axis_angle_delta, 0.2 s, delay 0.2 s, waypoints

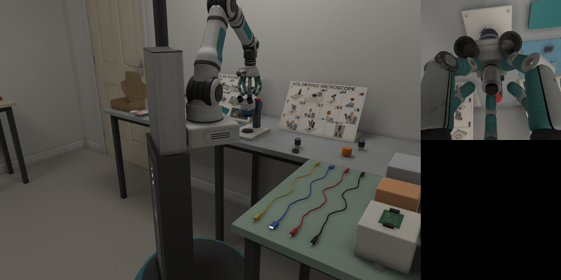R 434 404 996, 3 3 -100, 43 90 4, 54, tips 0 -35 146, 33 -11 146, 20 28 147, -20 28 146, -33 -10 147. Base. Camera -276 -1143 1336, 28 90 -34, 95 -30 -2

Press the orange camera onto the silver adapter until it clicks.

position: 0.1 -0.3 2.4; rotation: -0.36 0.90 0.24 0.2; gripper: 5.4; thumb: 0.0 0.0 0.0; index: 0.1 0.0 0.0; middle: 0.0 0.0 0.0; ring: 0.0 0.0 0.0; little: -0.1 0.0 0.0
